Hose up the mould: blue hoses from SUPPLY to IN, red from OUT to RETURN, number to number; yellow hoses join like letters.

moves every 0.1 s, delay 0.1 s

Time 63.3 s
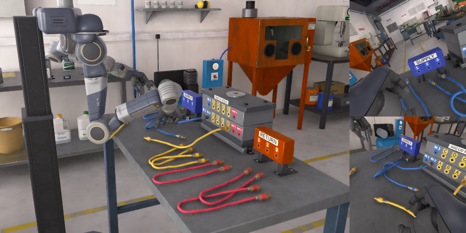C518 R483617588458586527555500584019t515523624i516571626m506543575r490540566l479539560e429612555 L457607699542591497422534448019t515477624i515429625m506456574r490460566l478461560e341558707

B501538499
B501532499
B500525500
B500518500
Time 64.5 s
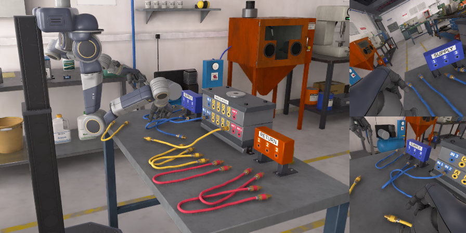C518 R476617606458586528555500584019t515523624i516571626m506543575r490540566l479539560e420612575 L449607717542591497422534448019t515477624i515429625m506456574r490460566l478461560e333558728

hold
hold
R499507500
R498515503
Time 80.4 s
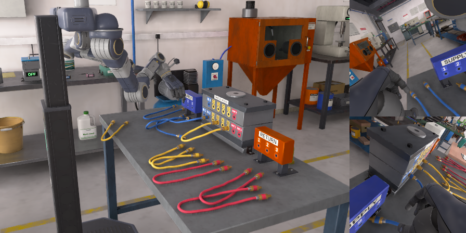C518 R506617683521596516559500419016t515526625i515569626m507544574r490540566l479539559e455594629 L465606727542590497422535448019t515477624i515429625m506456574r490460566l478461560e349558739

hold
hold
hold
hold
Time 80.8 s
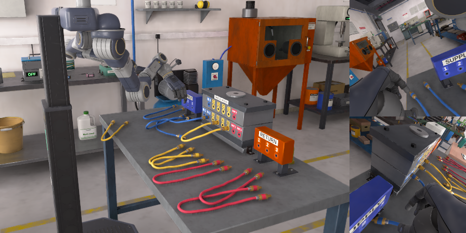C518 R508618685520597515559500419016t515526625i515569626m507544574r490540566l479539559e456593629 L467608729542591497422534448019t515477624i515429625m506456574r490460566l478461560e350558739

R499505498
R500513499
R499522499
R498526498
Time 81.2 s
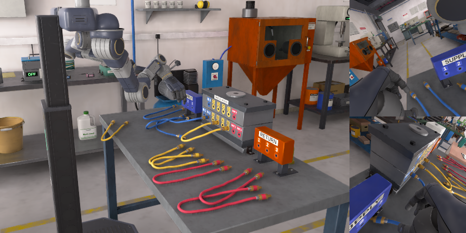C518 R507620684521597515559500419016t515526625i515569626m507544574r490540566l479539559e455594628 L466607728542591497422534448019t515477624i515429625m506456574r490460566l478461560e350558739

R497522497
R497515498
R498507499
hold
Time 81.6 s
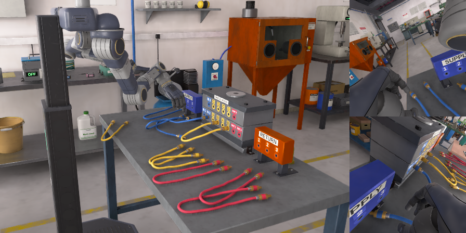C518 R506630684521597515559500419016t515526625i515569626m507544574r490540566l479539559e453596626 L466607728542591497422534448019t515477624i515429625m506456574r490460566l478461560e350558739

hold
R500499498
R501500498
R503505500
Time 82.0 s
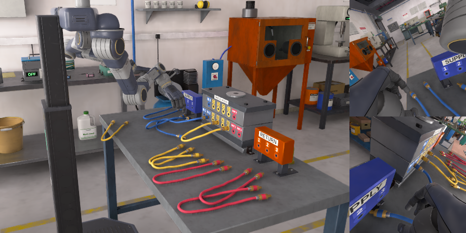C518 R506630684521597515559500419016t515526625i515569626m507544574r490540566l479539559e453597626 L466607728542591497422534448019t515477624i515429625m506456574r490460566l478461560e350558739

R506511502
R511517504501500499500
R515522506
R516521508501500499500
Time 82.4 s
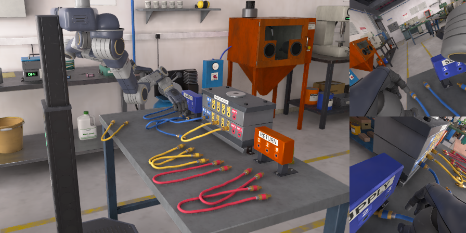C518 R510637686521596516559500419016t515526625i515569626m507544574r490540566l479539559e454596627 L466607728542591497422534448019t515477624i515429625m506456574r490460566l478461560e350558739

R514516508
R510509505
R505505502
R501502500
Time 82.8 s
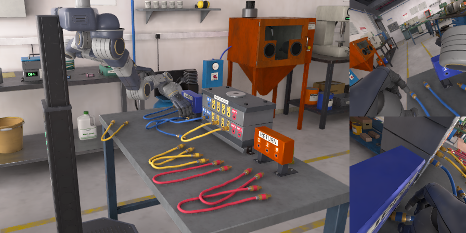C518 R516643689522596516559500419016t515526625i515569626m507544574r490540566l479539559e457591631 L466607728542591497422534448019t515477624i515429625m506456574r490460566l478461560e350558739

hold
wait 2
Rt500505500i500495500
Rt500506500i500494500
Rt500506500i500494500
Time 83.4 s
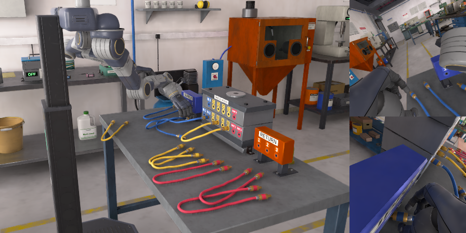C518 R516644689522596516559500419014t515527625i515568626m507544574r490540566l479539559e457591631 L466607728542591497422534448019t515477624i515429625m506456574r490460566l478461560e350558739

Rt500505500i500494500
Rt501501500i501494500
Rt501505499i501495499
R500500499t501514495i502488495m500500498r500501498l500500499
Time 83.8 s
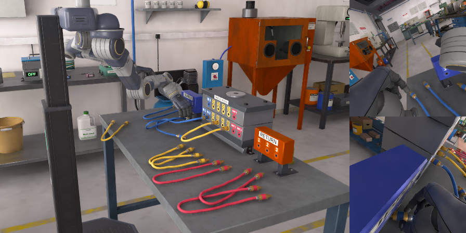C518 R516644689522596516559500419007t515531625i515562626m507544574r490540566l479539559e457591631 L466607728542591497422534448019t515477624i515429625m506456574r490460566l478461560e350558739

Rt502524491i503480491m500500497r500500497l500500497
R499499499t503526490i504478490m500500497r500500497
R497498496m500500497r500500497l501500497
R493496493m500500497r500500497
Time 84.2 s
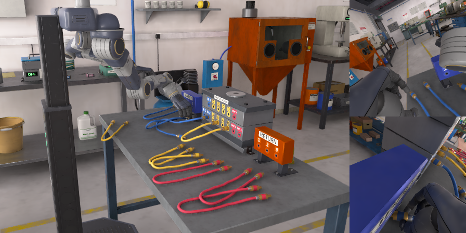C518 R516644689522596516559500419004t515533624i516560625m507544571r490540564l479539557e457591631 L466607728542591497422534448019t515477624i515429625m506456574r490460566l478461560e350558739

R489492491m500500497r500500497l501501498
R487488490m500500497r500500497l500500498
R489483491
R493478493m500500497r500501497l500500498
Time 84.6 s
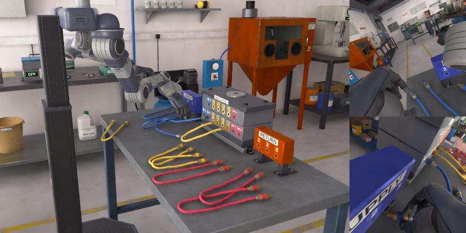C518 R512641686522596516559500419004t515533624i516560625m507544568r490540560l479540554e455595628 L466607728542591497422534448019t515477624i515429625m506456574r490460566l478461560e350558739

R495475489500502498500
R494474482500505496500m500500497
R492476471500508494500r499501499l500501499
R493478462500510492500
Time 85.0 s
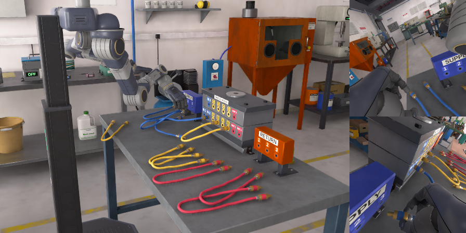C518 R509630681525595516556499417004t515533624i516560625m507544565r490541557l479540552e454598624 L466607728542591497422534448019t515477624i515429625m506456574r490460566l478461560e350558739

R501481459499510491500
R510485459499508491500m500501499r500501499l500501499
R519492463499505491500
R524499468498502492500
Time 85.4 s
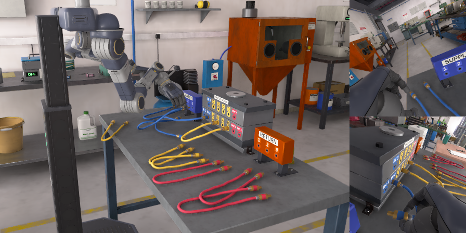C518 R510622664539591511544492410004t515533624i516560625m507544563r490542557l478541551e451603615 L466607728542591497422534448019t515477624i515429625m506456574r490460566l478461560e350558739

R523506477498501494500
R518512486499500496500
R514516495500500498500
R511515501
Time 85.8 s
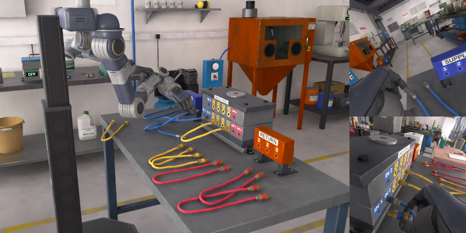C518 R521624654548587508541486410004t515533624i516560625m507545563r490542556l478542551e451606608 L467607728542591497422534448019t515477624i515429625m506456574r490460566l478461560e350558739

R507511503
R504507501
R501503500
hold
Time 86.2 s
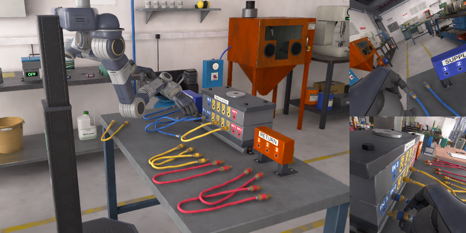C518 R524629655548587508540486410004t515533624i516560625m507545563r490542556l478542551e452606608 L466607728542591497422534448019t515477624i515429625m506456574r490460566l478461560e350558739

R499500499
hold
hold
hold
